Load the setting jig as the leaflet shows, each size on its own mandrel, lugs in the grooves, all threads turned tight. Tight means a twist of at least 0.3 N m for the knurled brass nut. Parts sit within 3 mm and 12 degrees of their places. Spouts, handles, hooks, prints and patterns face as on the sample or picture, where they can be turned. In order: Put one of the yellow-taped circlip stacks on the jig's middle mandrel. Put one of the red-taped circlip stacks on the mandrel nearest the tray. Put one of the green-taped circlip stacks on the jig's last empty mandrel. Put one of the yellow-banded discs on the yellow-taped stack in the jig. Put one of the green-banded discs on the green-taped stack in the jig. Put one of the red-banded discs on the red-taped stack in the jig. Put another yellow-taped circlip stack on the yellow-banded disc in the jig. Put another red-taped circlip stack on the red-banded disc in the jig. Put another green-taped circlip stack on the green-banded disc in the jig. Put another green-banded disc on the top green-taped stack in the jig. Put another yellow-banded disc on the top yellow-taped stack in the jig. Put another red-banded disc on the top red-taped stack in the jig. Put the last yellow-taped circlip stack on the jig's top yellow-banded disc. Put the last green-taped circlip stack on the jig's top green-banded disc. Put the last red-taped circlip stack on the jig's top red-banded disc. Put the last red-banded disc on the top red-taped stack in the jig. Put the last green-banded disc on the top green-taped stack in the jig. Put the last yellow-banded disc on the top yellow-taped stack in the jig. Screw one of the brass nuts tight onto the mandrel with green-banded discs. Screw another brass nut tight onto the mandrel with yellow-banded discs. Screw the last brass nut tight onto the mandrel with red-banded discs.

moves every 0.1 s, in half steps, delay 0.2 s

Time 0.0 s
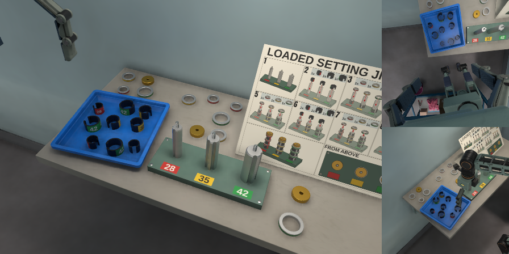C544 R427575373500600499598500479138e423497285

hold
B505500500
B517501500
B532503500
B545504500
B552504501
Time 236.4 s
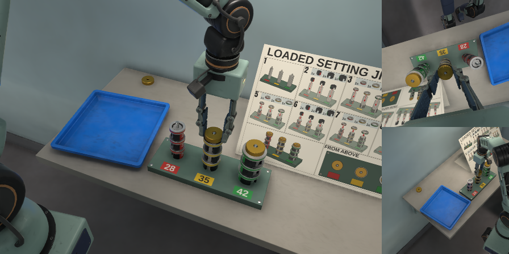C544 R513625376500600500407500537042e449506339

hold
R500502500500492500500
R498500499498450499500e509496484
R498500499498404499500
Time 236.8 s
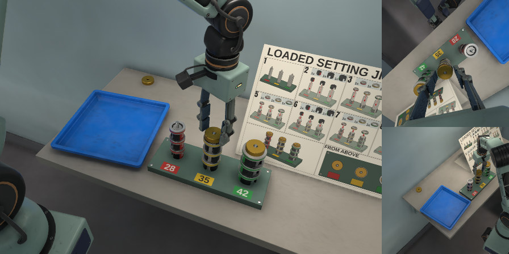C544 R513625376500600500430500572052e448506341

R501500498500384500500
R500500500500382500500
R500498500498382499500
R500500500498384499500
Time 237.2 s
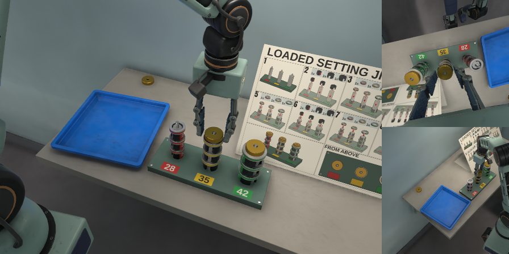C544 R513625376500600500402500520052e450506337

R500500500500382500500
R500500500500380500500
R500500500500380500500
R500500500498382499500
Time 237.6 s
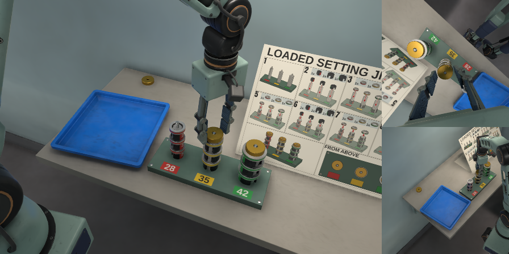C544 R513625376500600500423500437052e452505334

R500500500498382499500
R498500499498382499500
R500500500497380501500e516500481
R500500500497380501500
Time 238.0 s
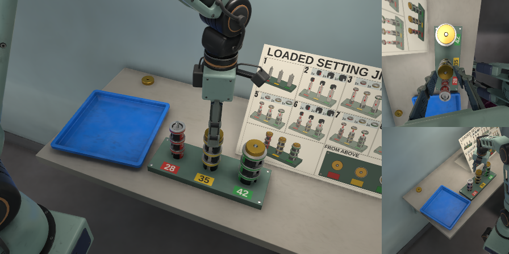C544 R513625376500600500490500400052e455505331

R501500498499382502500
R500500500500382500500
R500500500500382500500
R500500500498380499500
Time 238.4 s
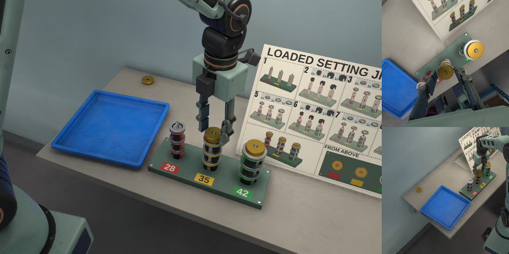C544 R513625376500600499572500430052e458505327

R500500500498382499500
R500500500497382501500
R500500500497382501500e518504481
R502500501500382500500
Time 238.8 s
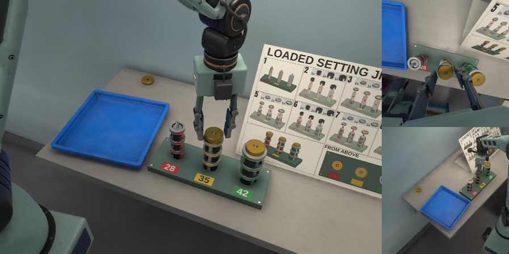C544 R513625376500600500599500513052e460505324

R501500498500382500500
R500500500499384502500
R499500502497382501500
R500500500498382499500
